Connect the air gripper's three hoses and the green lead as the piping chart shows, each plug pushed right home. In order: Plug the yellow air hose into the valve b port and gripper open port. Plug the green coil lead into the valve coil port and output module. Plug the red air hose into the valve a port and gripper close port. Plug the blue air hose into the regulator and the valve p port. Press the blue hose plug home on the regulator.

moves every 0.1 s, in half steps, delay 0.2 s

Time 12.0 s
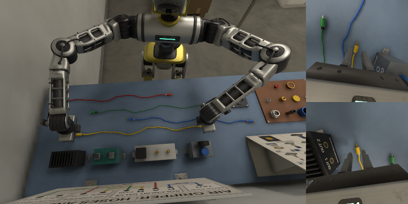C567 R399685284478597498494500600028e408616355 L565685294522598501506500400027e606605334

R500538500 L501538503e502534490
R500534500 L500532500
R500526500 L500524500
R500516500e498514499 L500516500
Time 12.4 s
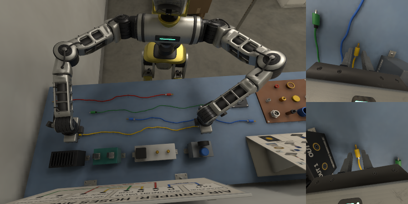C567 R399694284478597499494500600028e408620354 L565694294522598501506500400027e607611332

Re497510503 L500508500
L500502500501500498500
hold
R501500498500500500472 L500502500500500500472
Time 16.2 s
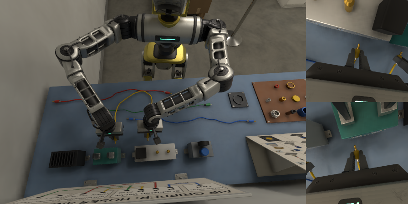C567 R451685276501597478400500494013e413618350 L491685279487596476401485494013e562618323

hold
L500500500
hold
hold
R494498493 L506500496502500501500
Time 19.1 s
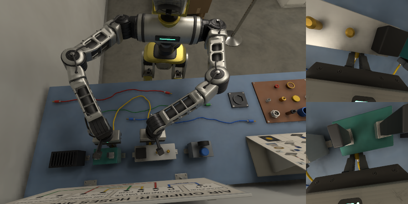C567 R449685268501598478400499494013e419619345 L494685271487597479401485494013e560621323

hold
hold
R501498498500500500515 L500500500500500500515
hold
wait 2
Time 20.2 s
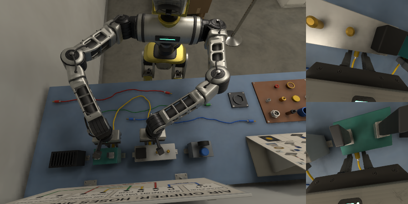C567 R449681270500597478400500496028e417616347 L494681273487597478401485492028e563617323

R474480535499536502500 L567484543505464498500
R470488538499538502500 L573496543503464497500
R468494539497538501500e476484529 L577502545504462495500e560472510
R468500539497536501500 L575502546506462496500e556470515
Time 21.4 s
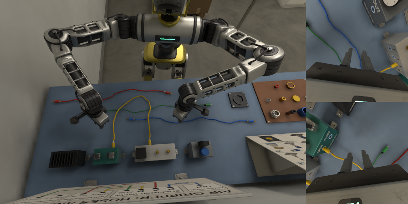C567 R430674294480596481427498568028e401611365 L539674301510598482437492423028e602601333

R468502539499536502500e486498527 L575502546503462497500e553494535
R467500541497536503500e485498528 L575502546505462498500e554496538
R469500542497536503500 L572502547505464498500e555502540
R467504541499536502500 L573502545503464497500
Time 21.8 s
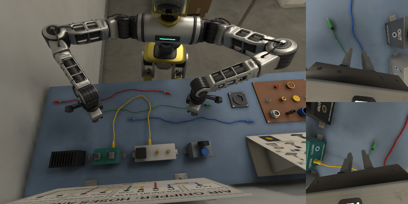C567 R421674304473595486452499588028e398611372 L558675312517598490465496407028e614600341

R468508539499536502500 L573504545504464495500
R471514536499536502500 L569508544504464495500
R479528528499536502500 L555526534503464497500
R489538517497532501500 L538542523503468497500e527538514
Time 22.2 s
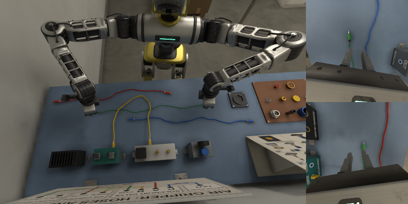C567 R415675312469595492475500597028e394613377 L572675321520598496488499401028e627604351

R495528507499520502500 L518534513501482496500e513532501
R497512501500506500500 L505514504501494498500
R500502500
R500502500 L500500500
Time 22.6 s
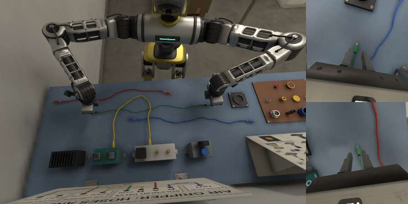C567 R413681315467594498494500600028e394615377 L579682326522597501506500400028e630609353

hold
hold
R499514502 L500514500
R499528502 L499528502
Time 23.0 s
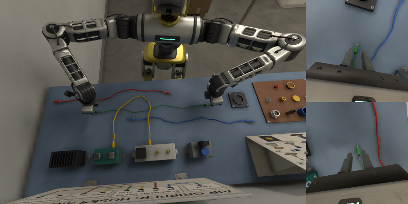C567 R413681315468595497493500600028e394615377 L579682326522597502507500400028e630609353

R497538501 L499538502500502500500
R498540499 L500542500e503528493
R497538501 L500540500e503530493
R500532500 L500532500
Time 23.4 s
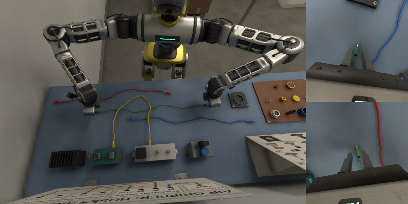C567 R413690315468595498493500600028e394618376 L579691326522597502506500400028e630613351

R500524500 L500524500
R500518500 L500516500
L500508500
R500502500
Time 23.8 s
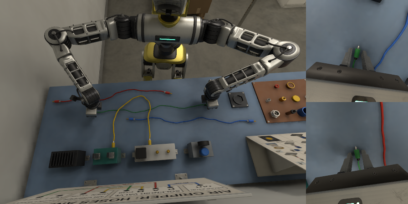C567 R413695315468595498493500600028e394619375 L579695326522597501506500400028e630616349

R500500500500500500472 L500502500500500500472
hold
hold
hold
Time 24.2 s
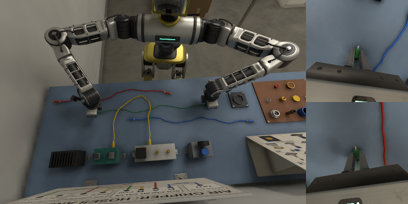C567 R413695315468595498493500600013e394620375 L579695326522597501506500400013e629616349

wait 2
R500472500501498503500 L500470500499502502500
R500446500501494503500 L496440499497508501500
R499442497503482503500 L481426493495520502500
R496454494505470504500 L461430485495530502500
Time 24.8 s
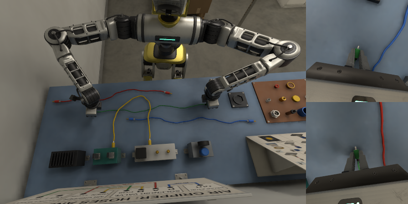C567 R413689315467594497491500600013e394618376 L578689326522598500503499400013e631614351

R490464488506466507500 L436450476496534505500
R484468481506466507500 L418476469496536505500e444468451
R478474472504466506500 L410492466494536504500
R475482469504464506500 L407498464493536506500
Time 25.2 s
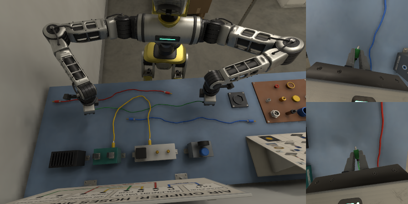C567 R410680313464593493468495595013e394616378 L566678321518598491479495402013e623608345

R474490468506464507500 L408500467493536506500
R472494466506464507500 L408500467493536506500
R472498466504466506500 L408500467493536506500
R472502466505466504500 L408500467493536506500e435496469
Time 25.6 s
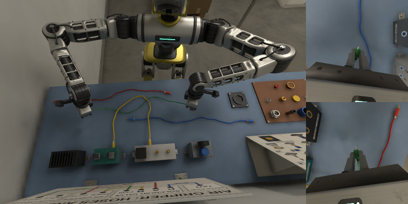C567 R405677306463592486444489582013e394616377 L545678313511598483453490412013e608606334

R472502466504464506500 L408500467493536506500
R472502466504464506500 L408500467493536506500
R475502465504464506500 L408500467493536506500
R475502465504464506500 L410500468493536506500
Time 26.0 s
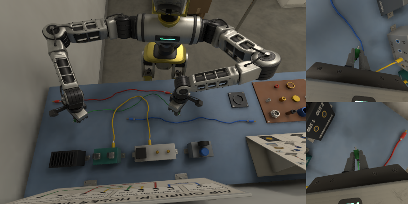C567 R398678297464591479423484561013e394616376 L522678305500597477429484431013e593607328

R475502465506466507500 L410500468493536506500
R476502463506466507500e508496486 L407498469493536506500
R480506462504464506500e508496484 L407498469493536506500
R482508463504464506500 L408500467493536508500
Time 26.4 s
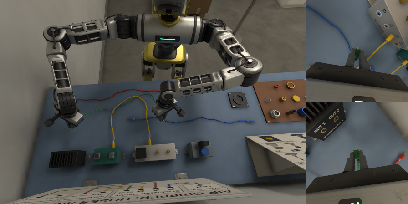C567 R393678290466590475411478541013e396616373 L504678299491596474416479451013e579610324

R485510462504464506500 L411502464493536506500
R487510461504466506500 L416506457493536506500
R493514461504466506500 L437516446493534506500
R500518461504466506500 L462524438493532506500
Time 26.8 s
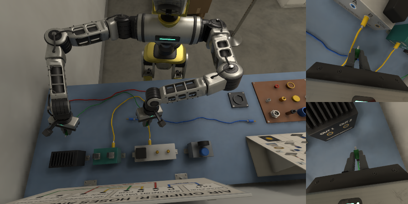C567 R390681281470590468405473512013e398617369 L483679290478594474406473480013e565616323

R504518463505474504500 L484524442496522505500
R504516467503484503500 L497520456497512501500
R502510479 L504512474
R499504491500498500500 L502506490
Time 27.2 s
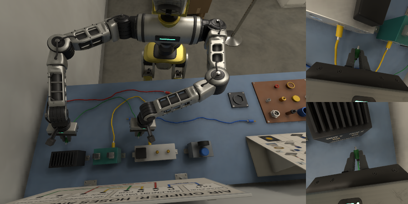C567 R390685274473590466405470495013e401620363 L479683280473593476405471494013e560623323

hold
hold
hold
hold
hold
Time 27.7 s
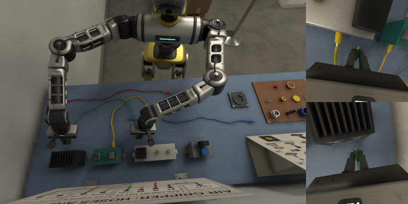C567 R390685273473590466405470495013e402620362 L480684278473593475405471494013e559624323

hold
R501500503
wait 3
R493498491 L507502492502500501500
R487496482 L513502483
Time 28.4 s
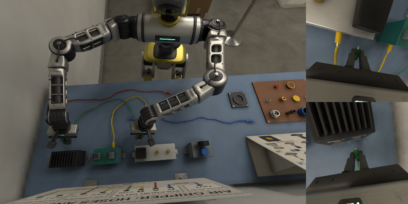C567 R390685273473590466405470495013e402620362 L480684278473593475405471494013e559624323

R491496479 L512502479
R495496481 L508502479
R498498484 L505500482
R499500485 L501500485
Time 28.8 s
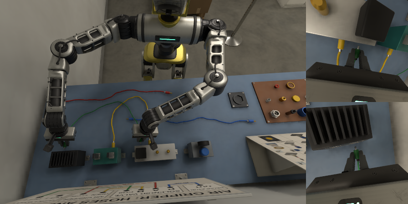C567 R388684269474590466405470495013e404621358 L482685274473593476405471494013e560625323

R501500485497500501500 L499500487
R501500485 L502500484497500501500
R501500481496498500500 L503498480496500500500
R500500477 L503498475
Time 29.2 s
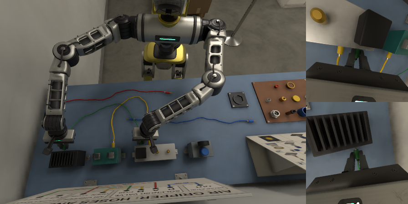C567 R388684266473590466405470495013e406622356 L482685272472593476405470495013e558626323

R501500475 L503498471496498500500
R501500470494500500500e515498484 L503500469
L504498474
L502498477
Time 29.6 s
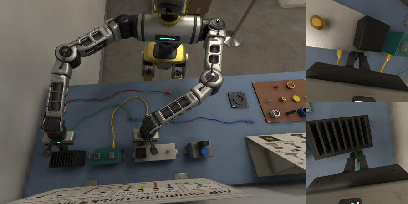C567 R388684265473590466405470495013e409622354 L482685270473593477405471495013e556627323

R501500487497500501500 L503498486497498501500
R501500498500500500500 L501498496499498502500
R500500504 L501498503500500500500
R499500508500498500500 L502498507500500500500
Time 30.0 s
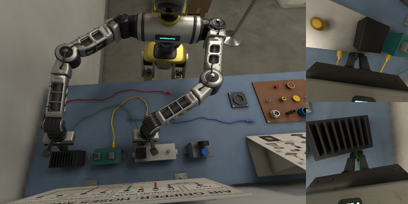C567 R388684265473590466405470495013e408622354 L482685270472593477405470494013e557627323

L502498507
L502498505
R501498503 L502498501
R501498498 L503498499
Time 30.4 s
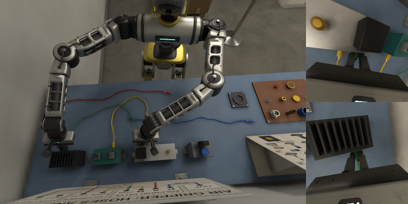C567 R388684265474590466405470494013e407621355 L482685270472593476405470494013e558626323

hold
L503498499
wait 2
R500500500500502500515 L503500499500500500515
hold
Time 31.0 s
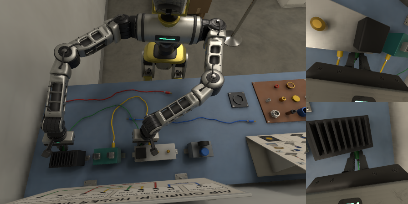C567 R388684265474590466405470494013e408622354 L482685270472593477405470495013e557627323

hold
hold
R504486506 L502488505
R512462520498504499500 L508466514500498500500
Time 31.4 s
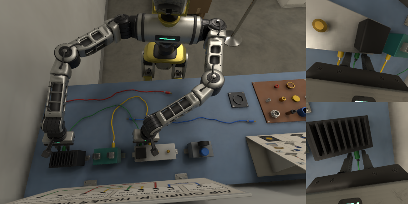C567 R388684265473590467405470495028e408622354 L482685270472593477405470494028e557627323

R509450533497512497500 L517452524501492498500
R499460542498524495500 L523454535501482496500
R487474544498532493500 L527470542504474495500
R480486548498534493500e481484533 L529484547507472494500e526462504
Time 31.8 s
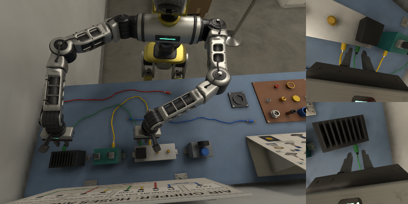C567 R389676271472590468404472504028e403617360 L486676275475594475405471488028e563620323

R474494550498534493500 L529492552507472494500
R473498549497534492500 L531496555505472493500
R473500549497534492500 L531500555505472493500
R471500549497534492500 L531502555506472496500
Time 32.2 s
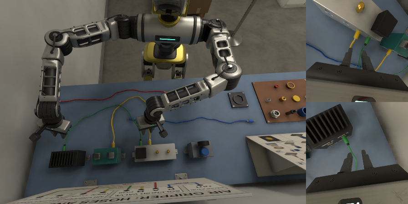C567 R384674282469591473407478530028e399615368 L492674286484595474409476467028e569613323

R471502549498534493500 L530502556506472496500
R473502548498534493500 L530502556507472494500
R471502547497534492500 L530502556505472493500
R471502549497534492500 L531502555505472493500
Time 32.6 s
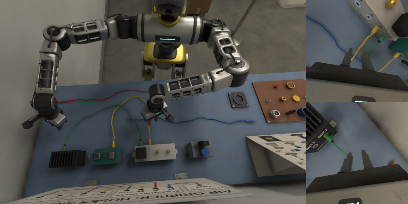C567 R378674292468593479417484553028e395616376 L499674298493597475417481447028e573608324

R471500549498534493500 L531502555507472494500
R473500548498534493500 L530502556507472494500
R473502548498534493500 L530502556505472493500
R473502548496534494500e490504532 L528500556505472493500
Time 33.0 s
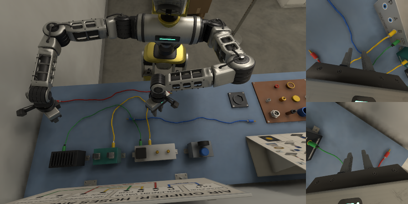C567 R371674304469594486435490575028e391618383 L506675312504598479432487428028e575605325

R473500548496534494500 L530502556507472494500
R473500549498534493500 L530502556506472496500
R471502549498534493500 L530500556505472493500
R471502547497534492500 L529500558505472493500e499482508
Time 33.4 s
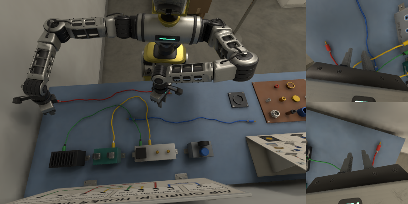C567 R366674314471595491454494588028e389620391 L512675323511598483446492416028e576602326

R473504548497534492500 L527504558505472493500
R473508548498534493500 L528508556505472493500
R479520539498534495500 L524518548506472496500
R486536527498532495500 L518534532506474496500
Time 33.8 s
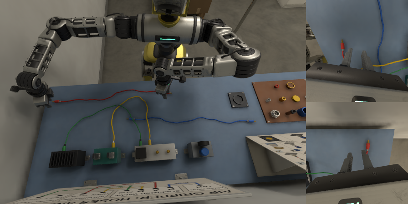C567 R360675324475597496478498598028e388623397 L518676336518598489465496407028e576599327

R492536514498524495500 L509536516504482495500
R496520505 L502522507
R499508502 L499508502500498500500
R502502501500500500500
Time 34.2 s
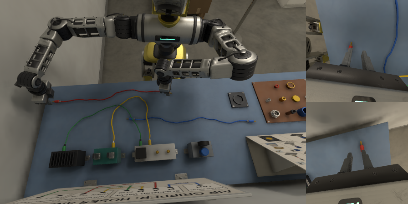C567 R357682328477597499495500600028e388625399 L521682340522597495477500403028e574602326

hold
hold
R497512507 L500512511500498500500
R496524516 L499524519500496500500
R495536519 L497534525502494501500
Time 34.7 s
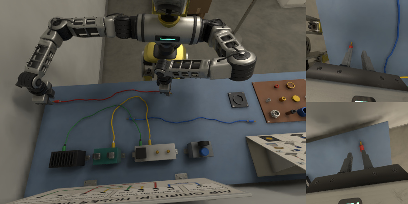C567 R358682328477597498495501600028e388626399 L521682340522597495478499402028e573603326

R495540518 L497540525502494501500
R498540512 L498540516500496500500
R500534506 L500536506
R500526500 L499528502
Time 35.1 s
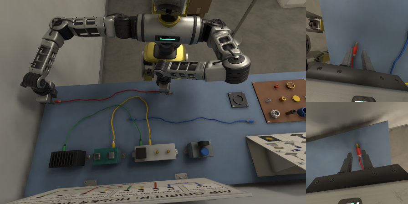C567 R356690332477597499495500600028e387628402 L520690346522597496482500402028e569607325

R500518500 L500518500
R500508500 L501508498
R500502500
hold
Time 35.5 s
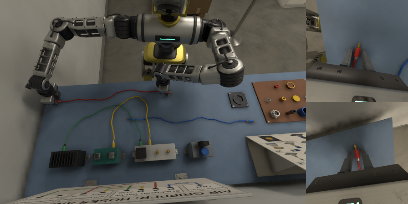C567 R356695333477597499495500600028e387628402 L520695346522597496482500402028e568610324

R500500500500500500471 L500502500500500500472
hold
hold
hold
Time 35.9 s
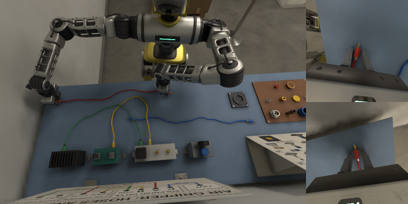C567 R357695333477597499495500600014e387628402 L520695346522597496482500402013e568610324

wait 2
R501470492500498500500 L501478492
R503440482500492500500 L502454484500502500500
R514428475502480501500 L502444479500514500500
R525434469502470501500 L499448476500526500500e515468510
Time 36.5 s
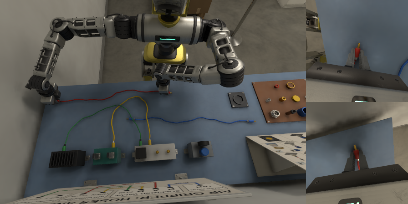C567 R357689331478597498493501600013e387627401 L521691344522598496482500402013e571607325

R544452463500464500500 L493456467500530500500
R563472460501464498500 L490464460500530500500
R573488460500464500500 L488474453500530500500
R577496461500464500500 L484482447500532500500
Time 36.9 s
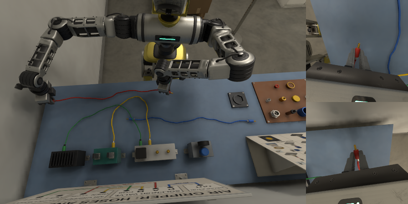C567 R364679324478597493471500596013e388625398 L520682339521598492464500407013e574602326

R577500461501464498500 L480490445500532500500
R575502460501464498500 L480496445498530499500
R577502461500462500500e506484472 L480500445497530501500
R577502461498464499500e508482469 L480502447499532502500
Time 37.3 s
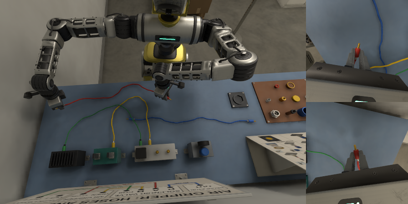C567 R381677315481597488446500584013e389623393 L516678327519598488443501418013e574603326

R577500461499464497500e509484465 L480502445500532500500
R576500463501464498500 L480502445500532500500
R577500461500464500500 L478500445498532499500
R577500461500464500500 L480500447497530501500
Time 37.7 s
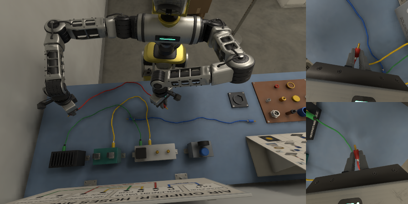C567 R398678307485597483425500566013e391619385 L512678315515598484425500433013e573606325

R576502463500464500500 L480502447499530502500
R576502463500464500500e522482453 L480502445500532500500
R577502461500464500500 L480504445500532500500
R577500461501464498500 L482506446499530502500
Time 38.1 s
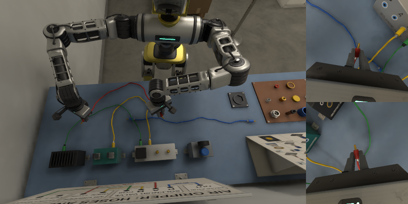C567 R415678299490597480410499543013e395616375 L507679303511598481412500453013e571609324

R574504458501464498500 L487508446497530501500
R568508451498464499500 L488512446498532499500
R552518443498464499500 L492516448500532500500
R534524440500466500500 L498520450500528500500
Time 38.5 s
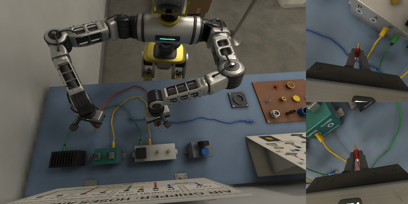C567 R433679288497597478401500513013e402615363 L503681290505597478403500478013e568613323

R516524446500476500500 L501520458498520499500
R507520460498488499500 L500516468499510502500
R503512475498496499500 L501508481499504502500
R500504489 L500504494
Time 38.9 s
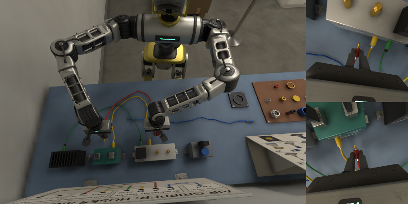C567 R438684277501598478400500495013e409619354 L503685281502597478400500493013e567618322

hold
L500500500
hold
hold
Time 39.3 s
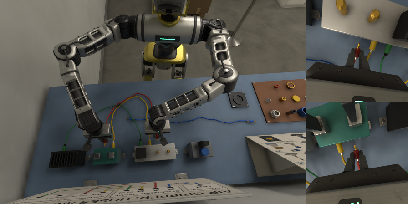C567 R438685275501597478400500494013e409619353 L503685280501597477400500494013e567619322

R493500497 L504498495
R486500491e503496499 L511496489
R489500489e507496494 L511498487503500499500
R494498489 L507500488
R496498488 L502500488500500500500
